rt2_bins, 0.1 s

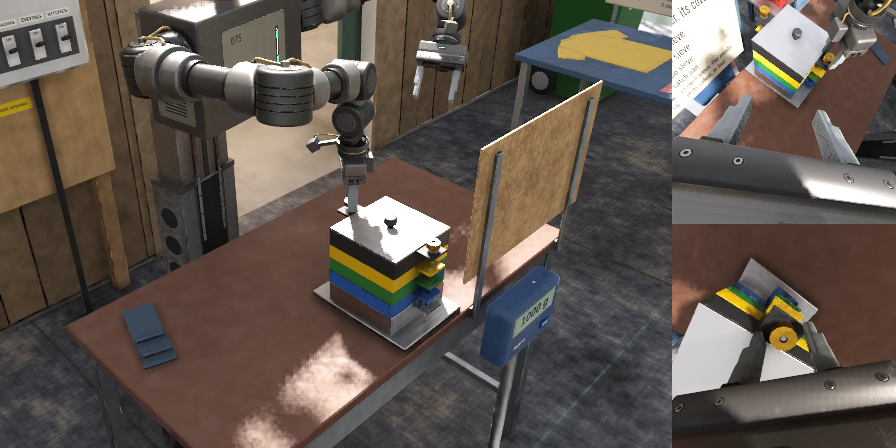R 437 -53 227, -2 1 -100, -64 77 2, 45. L 488 210 399, 20 -67 -71, -96 -28 0, 71. Base. Camera 1167 -1180 1049, -47 69 -55, 82 57 1

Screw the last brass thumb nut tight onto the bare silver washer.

0 128 128 128 128 128 128 163 128 128 128 128 128 128 90 128 128 128
